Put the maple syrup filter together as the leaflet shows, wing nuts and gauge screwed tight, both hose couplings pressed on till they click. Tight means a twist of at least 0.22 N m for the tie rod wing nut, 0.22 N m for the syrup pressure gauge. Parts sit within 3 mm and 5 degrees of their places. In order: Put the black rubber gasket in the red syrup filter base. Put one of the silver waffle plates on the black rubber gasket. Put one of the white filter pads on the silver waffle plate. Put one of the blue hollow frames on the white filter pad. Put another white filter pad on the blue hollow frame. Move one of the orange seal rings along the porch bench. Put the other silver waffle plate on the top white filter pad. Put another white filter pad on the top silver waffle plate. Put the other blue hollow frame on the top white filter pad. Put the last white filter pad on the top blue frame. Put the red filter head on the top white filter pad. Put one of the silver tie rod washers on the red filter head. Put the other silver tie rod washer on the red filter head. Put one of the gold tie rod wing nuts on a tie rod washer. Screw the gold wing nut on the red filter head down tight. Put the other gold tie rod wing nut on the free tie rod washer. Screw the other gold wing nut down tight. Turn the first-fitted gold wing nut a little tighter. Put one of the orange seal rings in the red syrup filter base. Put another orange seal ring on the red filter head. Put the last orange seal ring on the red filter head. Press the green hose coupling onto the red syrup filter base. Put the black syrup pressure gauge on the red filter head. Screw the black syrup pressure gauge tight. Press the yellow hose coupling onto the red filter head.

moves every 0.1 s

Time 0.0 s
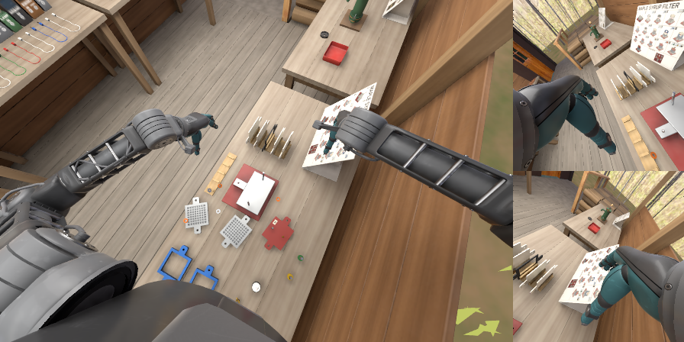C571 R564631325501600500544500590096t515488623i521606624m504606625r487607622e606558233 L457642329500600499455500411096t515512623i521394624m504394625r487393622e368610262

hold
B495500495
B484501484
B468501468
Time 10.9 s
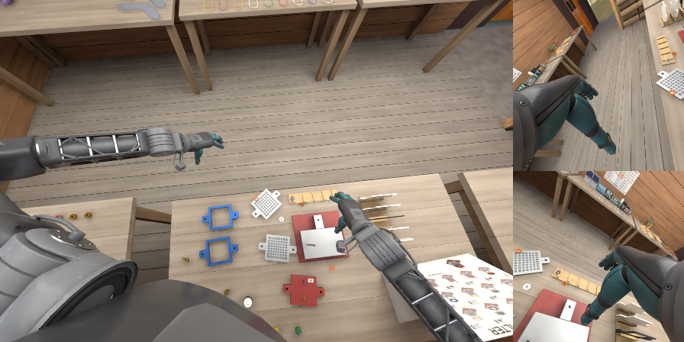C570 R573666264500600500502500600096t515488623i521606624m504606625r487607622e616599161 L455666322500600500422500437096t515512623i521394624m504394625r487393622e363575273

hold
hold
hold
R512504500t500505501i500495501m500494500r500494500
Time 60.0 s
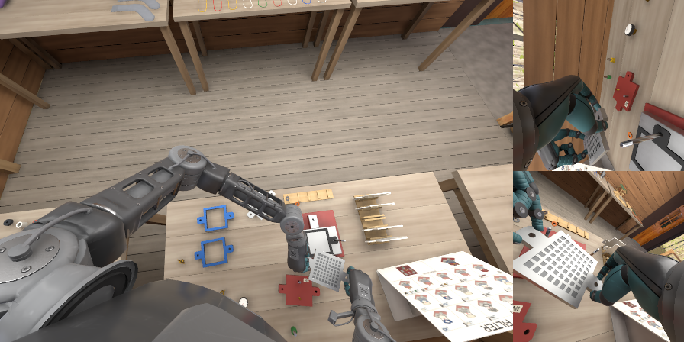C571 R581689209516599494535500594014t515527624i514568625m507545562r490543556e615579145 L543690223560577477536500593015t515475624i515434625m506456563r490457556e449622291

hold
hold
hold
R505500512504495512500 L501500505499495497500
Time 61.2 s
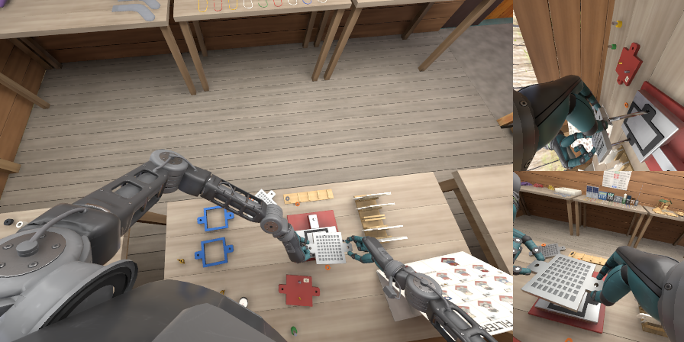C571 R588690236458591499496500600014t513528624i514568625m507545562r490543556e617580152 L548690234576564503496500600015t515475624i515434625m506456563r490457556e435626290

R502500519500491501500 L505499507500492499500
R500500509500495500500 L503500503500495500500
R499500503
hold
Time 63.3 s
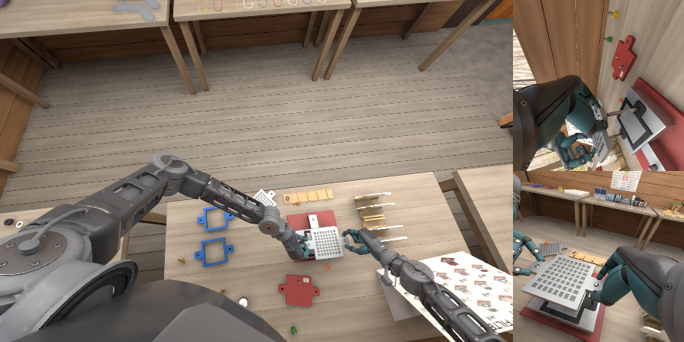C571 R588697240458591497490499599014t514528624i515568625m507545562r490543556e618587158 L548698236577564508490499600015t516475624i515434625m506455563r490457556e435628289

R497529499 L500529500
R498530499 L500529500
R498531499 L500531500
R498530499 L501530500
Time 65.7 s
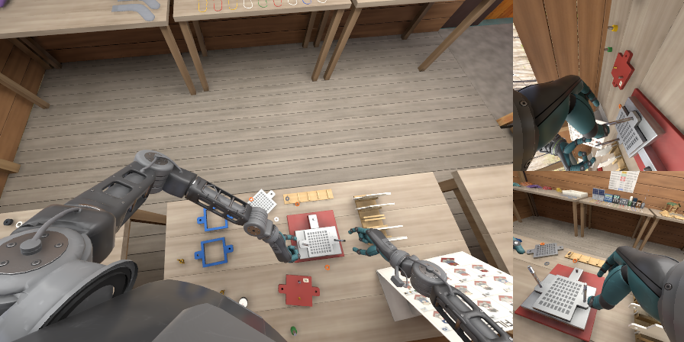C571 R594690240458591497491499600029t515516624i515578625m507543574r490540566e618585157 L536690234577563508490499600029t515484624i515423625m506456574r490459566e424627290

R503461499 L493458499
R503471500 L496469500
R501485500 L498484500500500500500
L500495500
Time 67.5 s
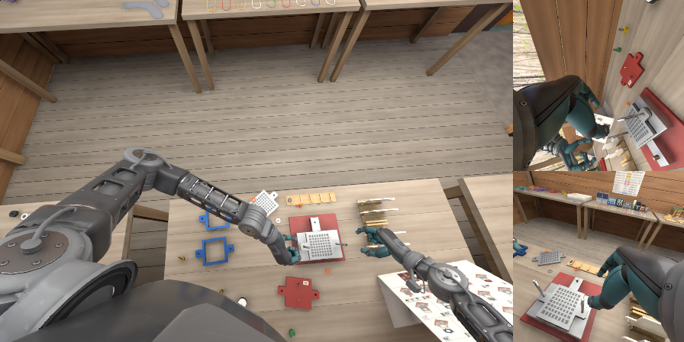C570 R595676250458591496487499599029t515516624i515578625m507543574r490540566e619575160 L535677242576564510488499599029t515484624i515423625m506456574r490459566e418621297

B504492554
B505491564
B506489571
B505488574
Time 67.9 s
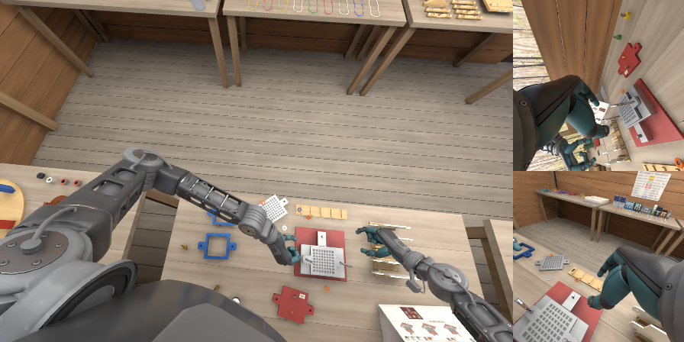C570 R597678248458591495486499599029t515516624i515578625m507543574r490540566e622576157 L537678240576564511487499599029t515484624i515423625m506456574r490459566e421623295

R500500500 L500500499 B504488575
B504489572
B503490566
B502491557
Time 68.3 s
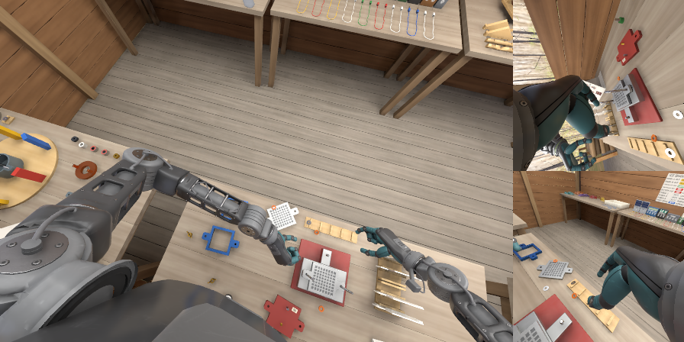C569 R596677251458591495487499599029t515516624i515578625m507543574r490540566e621575160 L536677242576564511487499599029t515484624i515423625m506456574r490459566e419622297

B501492546
B500494533
B500497518
hold
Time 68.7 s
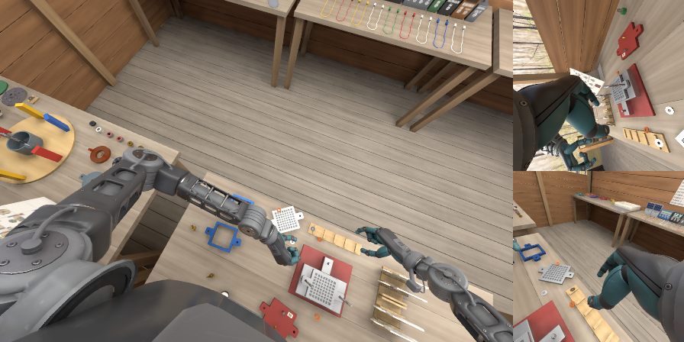C571 R595678245458591496488499599029t515516624i515578625m507543574r490540566e619576156 L534678237577564509489499599029t515484624i515423625m506456574r490459566e417623293

hold
hold
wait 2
Rt500499500i500501500
Rt500493501i501508501m499501511r500499505
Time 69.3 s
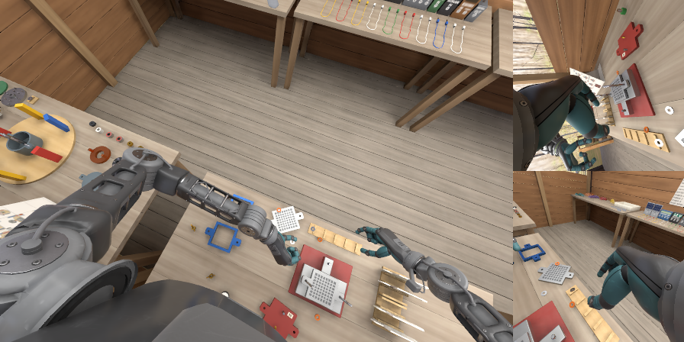C571 R595678244458591496489499599029t515516624i515578625m506543575r490540566e619576156 L534678237577564509489499599029t515484624i515423625m506456574r490459566e417623293

Rt500483501i503515501m498511531r499502527
Rt500479500i505523499m498540547r498529551
Rt500479499i505520498m498559538r497557549
Rt500486498m499552519r499558528
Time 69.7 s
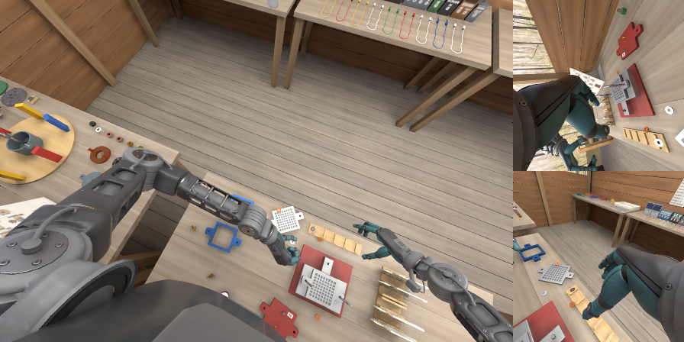C571 R595678244458591496489499599089t515492624i521604625m504589625r488578622e619576156 L534678237577564509489499599029t515484624i515423625m506456574r490459566e417623293

Ri501505499m500524502r500534507
Rm500510499r500516498
Rr500509498
R503501496501495500500t500511501i500489501m500489500r500493498
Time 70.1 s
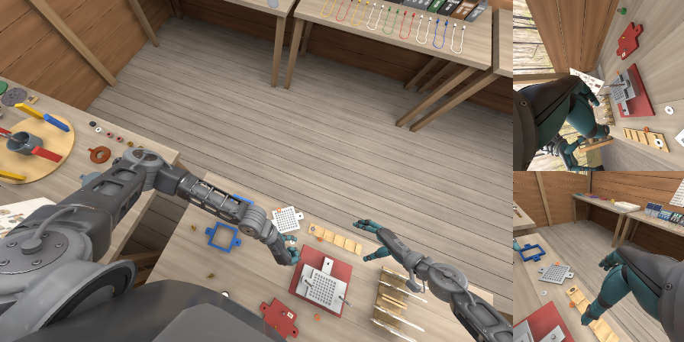C571 R595678244458591496488499599096t515488623i521605624m504606625r488604622e619576156 L534678237577564509489499599029t515484624i515423625m506456574r490459566e417623293

R507503488503487499500i500488501m500488500
R512505480505480499500t500514501i500487500m500488500r500489500
R515505475506474499500t500512500i500489500m500488500r500488500
R517506472507470499500t500512500i500488500m500488500r500488500
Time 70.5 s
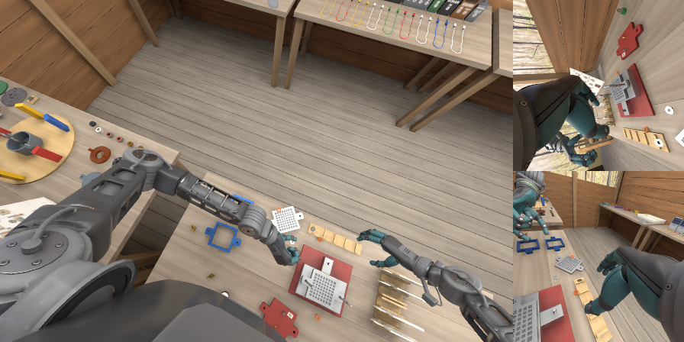C571 R600680235462592490457492590067t515505625i521588625m504588625r488587622e619577157 L534678237577564509489499599029t515484624i515423625m506456574r490459566e417623293

R518507472507468499500t500512500i500488500m500488500r500488500
R518507471507468499500t500511500i500489500m500488500r500488500
R517507470507469498500t500510500i500488500m500488500r500488500
R517507470507469498500t500509500i500488500m500488500r500488500
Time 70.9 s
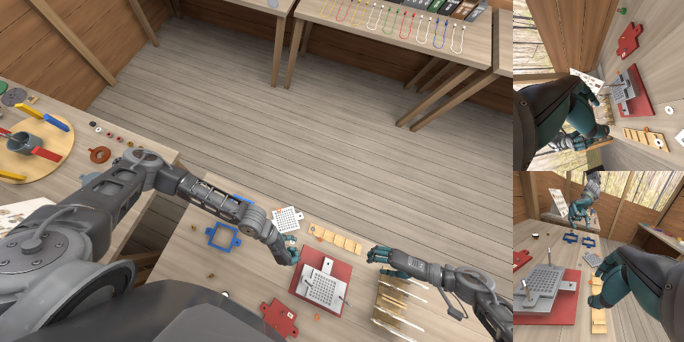C571 R608683222470594484422485561039t515518625i521573626m504573625r488572622e619580160 L534678237577564509489499599029t515484624i515423625m506456574r490459566e417623293

R517507470506469498500t500509500i500494500m500495500r500495500
R517507471506469498500t500501500m500498500r500496500
R517507470507468498500t501507499i500494499m500497499
R517507470507468498500t500504500i500498500m500497500
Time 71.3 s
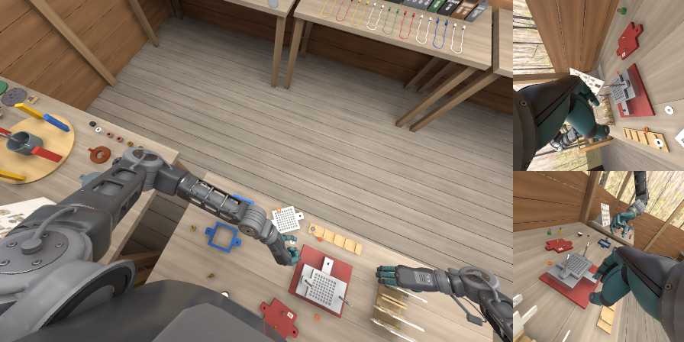C571 R615685210480596483403483518026t515525624i521565625m504567625r488567622e620582163 L534678237577564509489499599029t515484624i515423625m506456574r490459566e417623293

R517507470506469498500t501509498i500495499m500497499
R517507470506469498500t500501500i500502500m500499500
R518507470507469498500
R518507470507468498500t499497501m500501501
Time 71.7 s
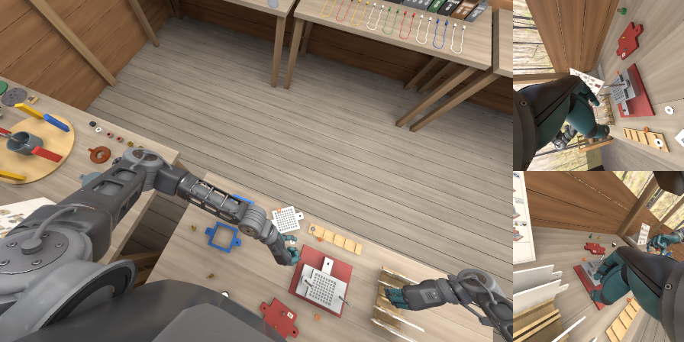C571 R623688197489598485405485472022t515528624i521566625m504566625r488566622e620582163 L534678237577564509489499599029t515484624i515423625m506456574r490459566e417623293

R517507469507468498500
R517507470507469498500
R517507469506469498500
R517507469506469498500
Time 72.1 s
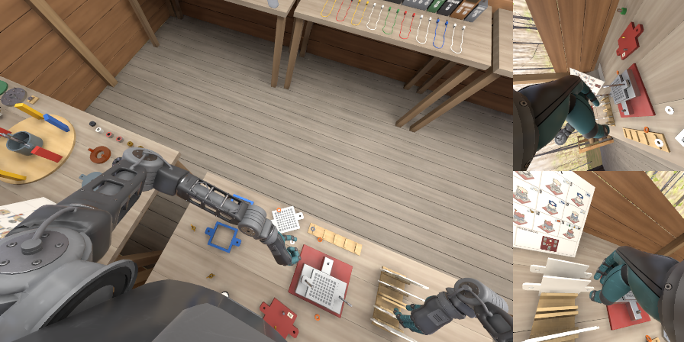C571 R631691184497600492428492431024t515527624i521567625m504567626r488566622e619580159 L534678237577564509489499599029t515484624i515423625m506456574r490459566e417623293

R517507469507469498500
R516505473506473499500
R512504479505479499500
R507503487503487499500
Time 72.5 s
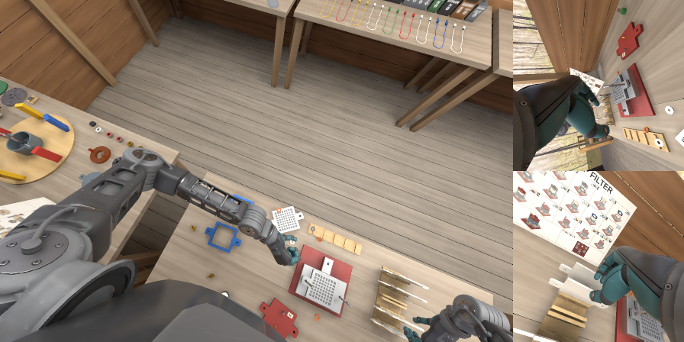C571 R637693174500600499457499410024t515527624i521567625m504567626r488566622e618576153 L534678237577564509489499599029t515484624i515423625m506456574r490459566e417623293

R503502493501493499500
R502500498
hold
hold
hold
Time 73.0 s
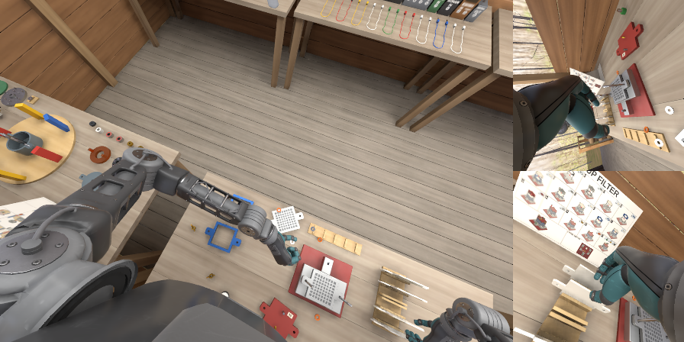C571 R637693173500600500460500408024t515527624i521567625m504567626r488566622e618575153 L534678237577564509489499599029t515484624i515423625m506456574r490459566e417623293

hold
hold
R501507500
R503514500
R503517500
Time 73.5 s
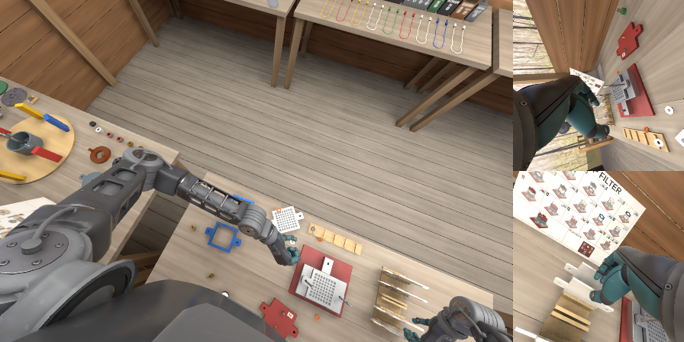C571 R638697173500600500460500408024t515527624i521567625m504567626r488566622e618577154 L534678237577564509489499599029t515484624i515423625m506456574r490459566e417623293

R502517500
R501515500501500500500
R500513500t500505500i500496500m500494499r500495500
R500509500e502504508
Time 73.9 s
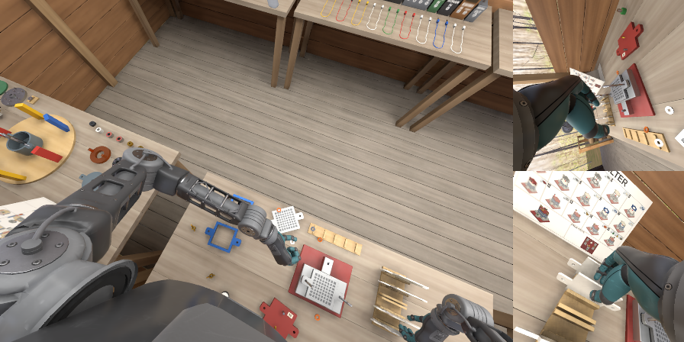C571 R639703173500600500460500408020t515529624i521565625m504564625r488564622e618581157 L534678237577564509489499599029t515484624i515423625m506456574r490459566e417623293

Rt500505500i500496500m500494500r500495500
R501500501t500505500i500496500m500496500r500495500
Rt500504500i500496500m500496500r500495500
Rt500504500i500496500m500495500r500495500
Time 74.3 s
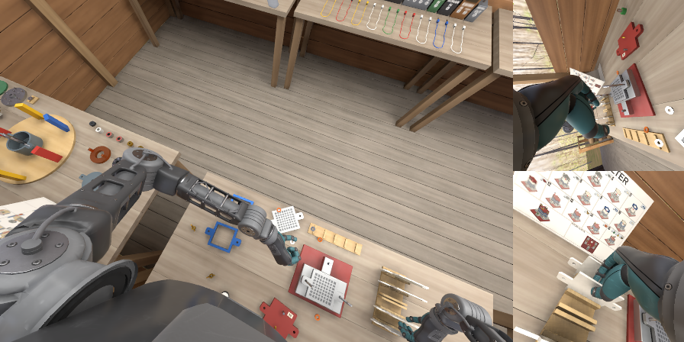C571 R639704173500600500460500408009t515535624i521560625m504558625r488558622e619581159 L534678237577564509489499599029t515484624i515423625m506456574r490459566e417623293

Rt500504500i500496500m500495500r500495500
Rt500505500i500496500m500495500r500495500
Rt500505500i500495500m500495500r500495500
Rt500500499i500495500m501500500r500499500
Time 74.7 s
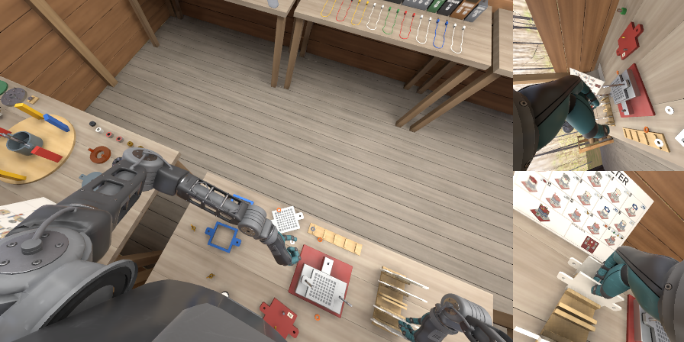C571 R639704173500600500460500408002t515537625i521556625m504554626r488554622e619581159 L534678237577564509489499599029t515484624i515423625m506456574r490459566e417623293

Rt500500499i500495500m500500499
Rt500507498i500499499m500498499r500498499
R500498500t501514496i500497498m500495498 L500500500499499501500
R500486500t502519494i500495497m500494498 L502503500496493503500
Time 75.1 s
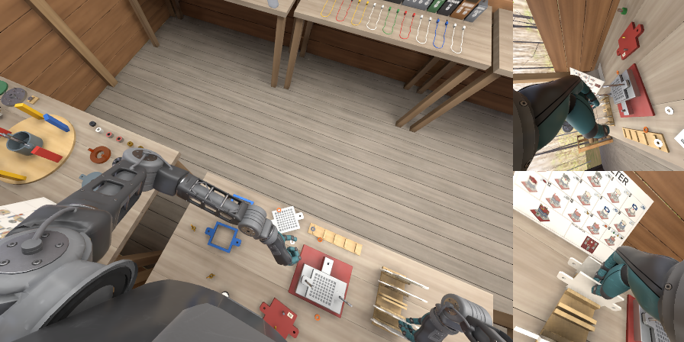C571 R639703173500600500460500408000t515539624i521554625m504553626r487553622e619581159 L534678238576564510487500599029t515484624i515423625m506456574r490459566e417623293

R500472500i499493497r500497498 L504506500493487506500
R501458499m501494497r501496498 L507509500490481510500
R500449500t501515495 L508511501488477512500
R498446501501497503500i500491497r500499500 L508512501487475512500
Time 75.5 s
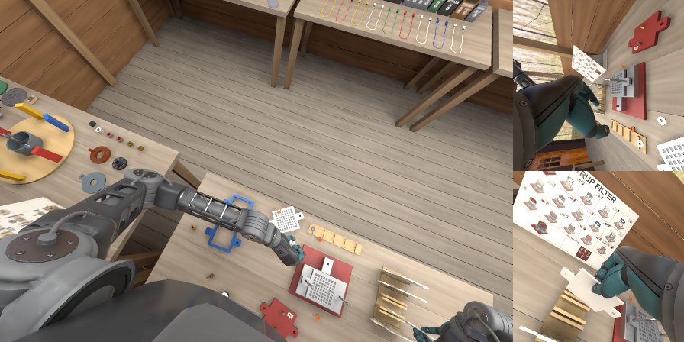C571 R639687173500600501460501408000t516540624i520555625m504553625r488551621e617571149 L536682238564575517464510593029t515484624i515423625m506456574r490459566e415632281

R494451502502493507500 L508512501487475512500
R488466507505486513500 L508512502487475512500
R482481511508480518500 L509511502487475512500
R478491512509477521500 L508512502488475513500
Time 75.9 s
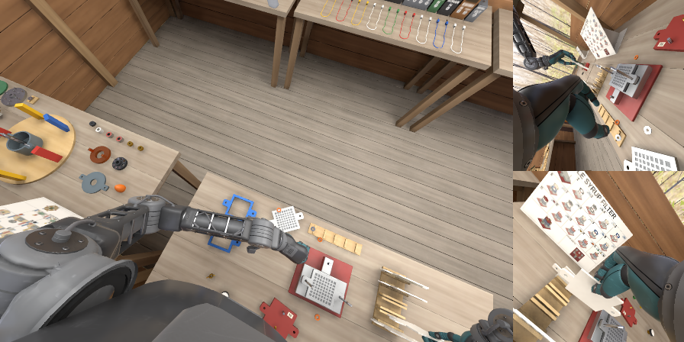C571 R632672177479598507482503402000t516540625i521554626m504553625r487551621e613564142 L539688239539590520428516567029t515484624i515423625m506456574r490459566e415641264

R478495513510476522500 L509512503488475513500
R477498513510476522500 L509512503487475512500
R477499513509477522500 L509511503487475512500
R477500514509477522500 L508512503487475512500e520507461
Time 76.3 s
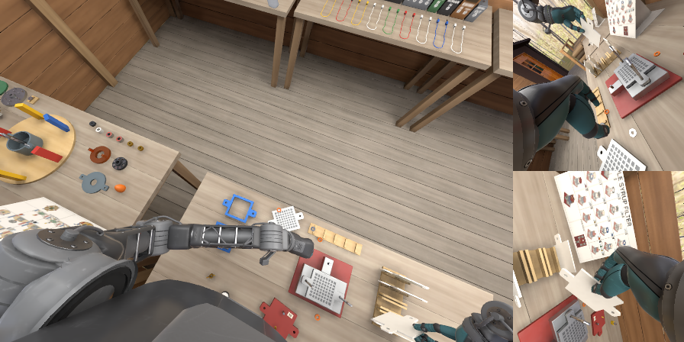C571 R622670181451587507510513401000t516540625i521554626m504553625r487551621e614565143 L541693240518597513408512538029t515484624i515423625m506456574r490459566e422647248

R478501515510476522500 L508512503488476512500
R477502515510476522500 L506510502491481509500
R477504515510477522500 L505506503494487506500
R476505515510477522500 L503503502496492504500
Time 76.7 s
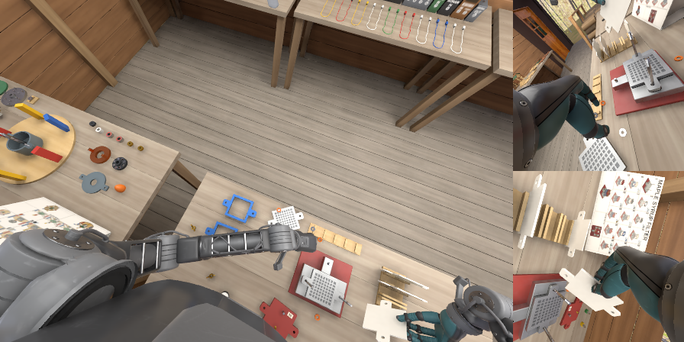C571 R611671187425566496535534413000t516540625i521554626m504553625r487551621e616569148 L544697241502600501401502510029t515484624i515423625m506456574r490459566e429648237

R476506515510476521500
R476507515510476521500
R475509516509477521500
R475510516509477521500 L500500500
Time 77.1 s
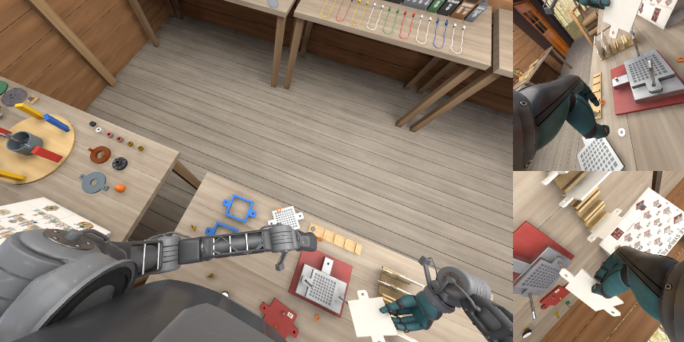C571 R599673193412539472548561436000t516540625i521554626m504553625r487551621e619576156 L544697241500600500400500507029t515484624i515423625m506456574r490459566e430648236

R474510516510477522500
R474511516510477522500e504519527
R473513516510476521500
R474513517510476521500
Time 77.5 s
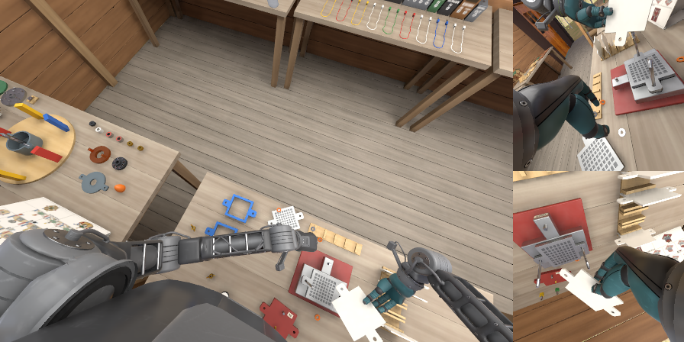C571 R590676199416520449544580460000t516540625i521554626m504553625r487551621e620584167 L544697241501600500400501507029t515484624i515423625m506456574r490459566e430648236

R473514515510477521500
R472515515510477521500
R472516516510477521500
R471516516509476521500
